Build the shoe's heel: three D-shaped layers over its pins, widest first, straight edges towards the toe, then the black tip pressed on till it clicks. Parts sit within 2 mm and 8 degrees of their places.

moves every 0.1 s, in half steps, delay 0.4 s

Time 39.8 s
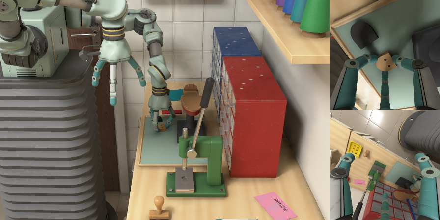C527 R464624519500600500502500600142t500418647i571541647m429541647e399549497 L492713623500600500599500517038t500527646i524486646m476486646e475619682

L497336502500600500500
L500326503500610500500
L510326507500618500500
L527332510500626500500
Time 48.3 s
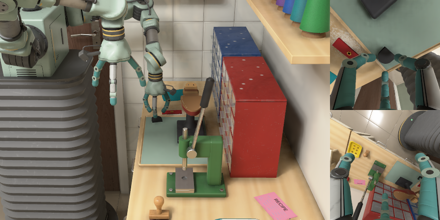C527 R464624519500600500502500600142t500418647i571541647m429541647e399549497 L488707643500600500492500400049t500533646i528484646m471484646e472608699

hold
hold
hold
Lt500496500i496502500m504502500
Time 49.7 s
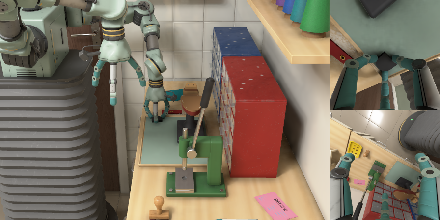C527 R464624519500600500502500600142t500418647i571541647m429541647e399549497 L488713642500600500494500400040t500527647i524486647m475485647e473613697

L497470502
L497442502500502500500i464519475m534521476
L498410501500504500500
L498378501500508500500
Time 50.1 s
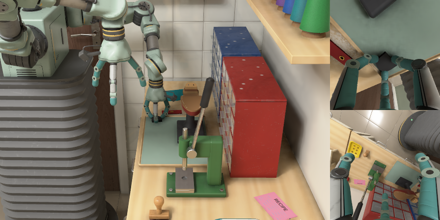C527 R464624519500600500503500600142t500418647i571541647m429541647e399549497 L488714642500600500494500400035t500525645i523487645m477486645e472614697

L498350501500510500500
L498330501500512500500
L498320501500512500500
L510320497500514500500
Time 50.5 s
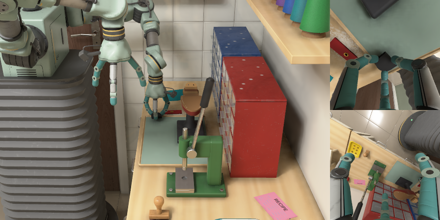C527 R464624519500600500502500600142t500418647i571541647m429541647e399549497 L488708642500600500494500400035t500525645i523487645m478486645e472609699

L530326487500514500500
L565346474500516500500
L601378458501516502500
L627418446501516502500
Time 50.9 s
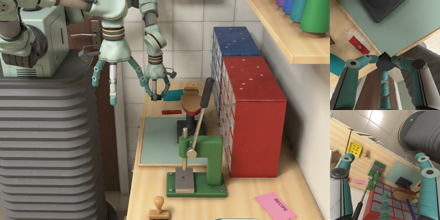C527 R464624519500600500502500600142t500418647i571541647m429541647e399549497 L488684642500600500488500401035t500525645i522487645m477486645e469593702

L636454441500514500500
L623480448500512500500i464519475m534522476
L596492461
L565496477499506498500
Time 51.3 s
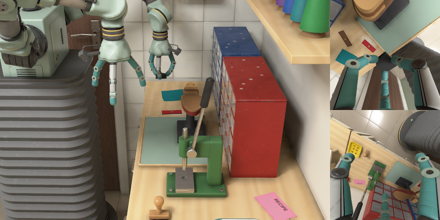C527 R464624520500600500503500600142t500418647i571541647m429541647e399549497 L496660639500600500481500402035t500525645i522487645m478486645e466579699

hold
hold
hold
hold
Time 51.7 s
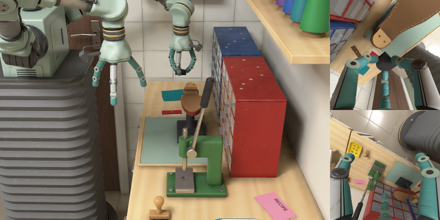C527 R464624519500600500502500600142t500418647i571541647m429541647e399549497 L515655631499600501474501403035t500525645i522487645m477486645e471580683

hold
L498498501
hold
hold
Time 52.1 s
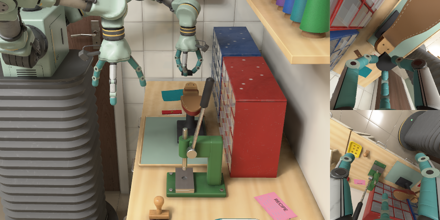C527 R464624520500600500502500600142t500418647i571541647m429541647e398549497 L520655629500600500473500404035t500525645i522487645m477486645e472582679

hold
L507510492502494499500
L515522484500492497500
L520534477500490497500
L519536478500490497500
L512532486i464518475m534522476
L504528495
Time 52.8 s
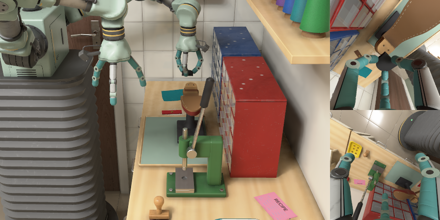C527 R464624520500600500502500600142t500418647i571541647m429541647e399549497 L521655629500600501474501404035t500525645i522487645m477486645e472582679

L500524500
L497522502
hold
hold
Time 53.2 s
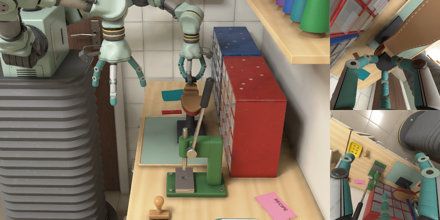C527 R464624519500600500503500600142t500418647i571541647m429541647e399549497 L524661625501600501478501402035t500525645i522487645m477486645e473586674

hold
hold
L498504501t500464477i456524462m543526462
L498508501t500462475i455525458m545527458
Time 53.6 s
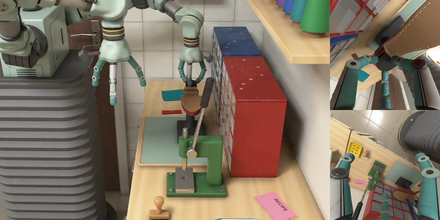C527 R464624520500600500502500600142t500418647i571541647m429541647e399549497 L524665625501600501479501402035t500524645i522486645m477487645e474589674

L498516501t500462474i455525457m546527457
L498522501
L497530502
L497536502
L498542504i456528458
L500544503
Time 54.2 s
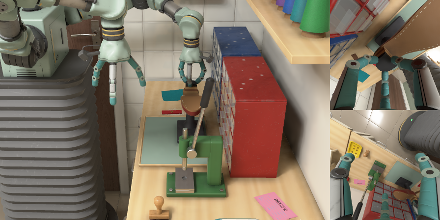C527 R464624519500600500502500600142t500418647i571541647m429541647e399549497 L524665625502600501479501402034t500524644i521486645m477486645e474589674

L500544503
L500542503
L500534503
L498522504
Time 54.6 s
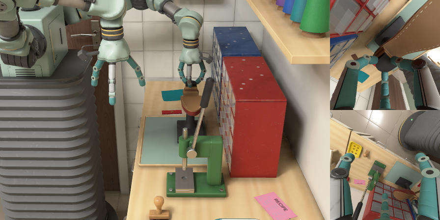C527 R463624519500600500502500600142t500418647i571541647m429541647e399549497 L524666625502600501479501402034t500523644i521486645m476486645e474590673

L498512504
L498502504
L497496502
L497492502
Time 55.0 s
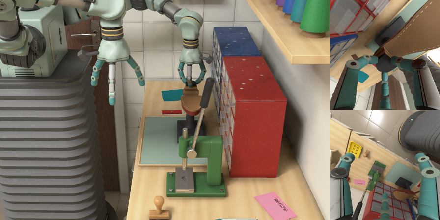C527 R463624519500600500502500600142t500418647i571541647m429541647e400549497 L524666625502600501479501402034t500523644i521486644m476486644e474591673

L497490502
L497490502
L497488502
hold
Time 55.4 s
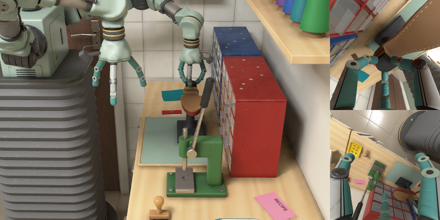C527 R464624519500600500503500600142t500418647i571541647m429541647e399549497 L524665625501600501479502402034t500523644i521486645m476486645e474590673

hold
hold
hold
Lt500479490i473516484m528516485
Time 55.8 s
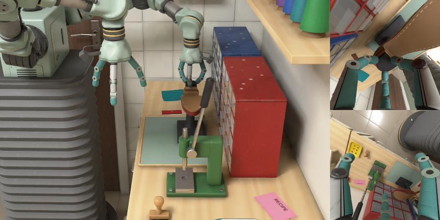C527 R464624519500600500503500600142t500418647i571541647m429541647e399549497 L524665625501600502479502402034t500524644i521486645m476487645e474589673

Lt500499500i499500500m501500500
Lt500501500i501499500m499500500
Lt500502499i502499499m498499499
Lt500503499i502499499m498499499
hold
Lt500504501i504498501m499499501
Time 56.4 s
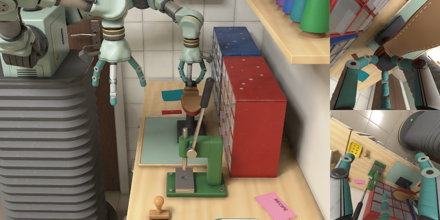C527 R464624519500600500502500600142t500418647i571541647m429541647e398549497 L524665625501600501479502402038t500525645i522486646m475486646e474589674

Lt500504501i504499501m499499501
L497488502t500504502i504499501m498499501
L497468502t500503501i503499501
L489438506t500502501
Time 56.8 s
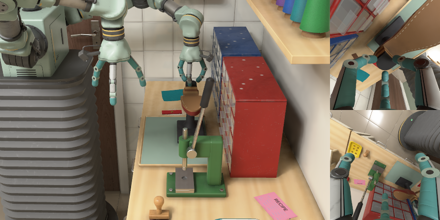C527 R464624519500600500503500600142t500418647i571541647m429541647e399549497 L524664625502600501479501402043t500528644i524484645m473485645e474588674

L478412514
L454406532i501500500
L421416554
L397434572498500501500
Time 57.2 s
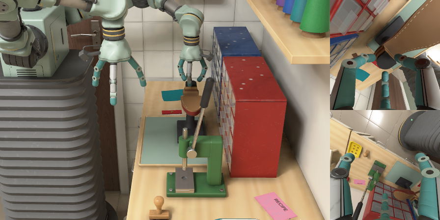C527 R464624519500600500502500600142t500418647i571541647m429541647e399549497 L524662625501600501479501402050t500533646i528483646m471484646e474588674

L383448580
L392458576498500504500
L413468560e461464579
L438480541
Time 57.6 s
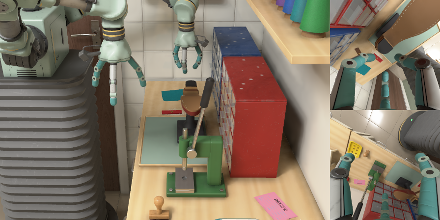C527 R464624519500600500502500600142t500418647i571541647m429541647e399549497 L517649629502600501479501402051t500533647i529483646m471484646e471579679

hold
hold
hold
hold
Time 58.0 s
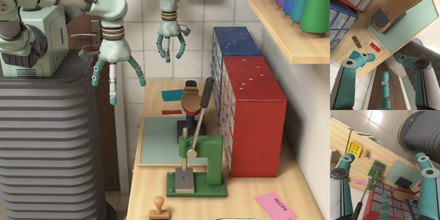C527 R464624520500600500502500600142t500418647i571541647m429541647e399549497 L502643640501600500479500402051t500533647i529483646m471484646e463570697

hold
hold
hold
hold
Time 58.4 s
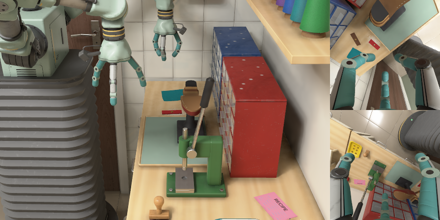C527 R464624519500600500503500600142t500418647i571541647m429541647e399549497 L499642642500600500479500402051t500534647i529483646m471484646e461568700

hold
hold
hold
hold
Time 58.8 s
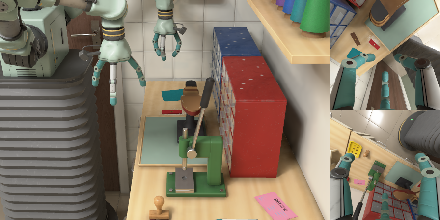C527 R464624519500600500502500600142t500418647i571541647m429541647e399549497 L499642642500600500479500402051t500534647i529483646m471484646e461568700

hold
hold
hold
hold
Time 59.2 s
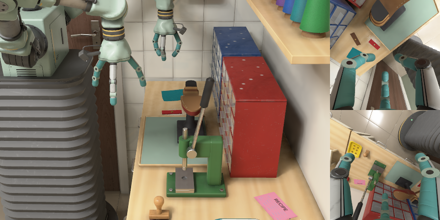C527 R464624519500600500502500600142t500418647i571541647m429541647e399549497 L499642642500600500479500402051t500534647i529483646m471484646e461568700

done
